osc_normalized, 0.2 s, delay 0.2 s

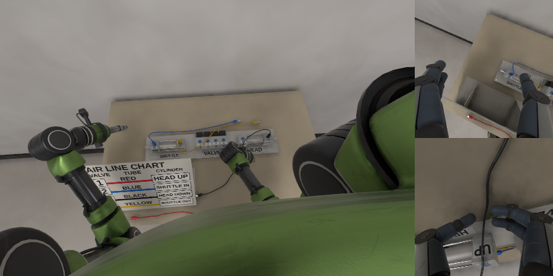R 317 -270 861, 23 -7 -97, 44 90 4, 24, tips 0 -21 129, 12 19 131, -12 19 131. L 491 247 1174, 47 13 -87, 9 -99 -10, 126, tips 0 75 145, 12 -74 147, -12 -74 147. Base. Head -19 67. Camera 88 -19 1822, 37 -13 -92, -32 -95 0

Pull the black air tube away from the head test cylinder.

[0.000, 0.000, 0.000, 0.000, 0.000, 0.000, 0.85, 0.000, 0.033, -0.019, 0.000, -0.019, -0.012, 0.000, -0.019, -0.012, 0.000, 0.000, 0.000, 0.000, 0.000, 0.000, -1.00, 0.000, 0.000, 0.000, 0.000, 0.000, 0.000, 0.000, 0.000, 0.000, 0.000, 0.000, 0.000, 0.000, 0.000]
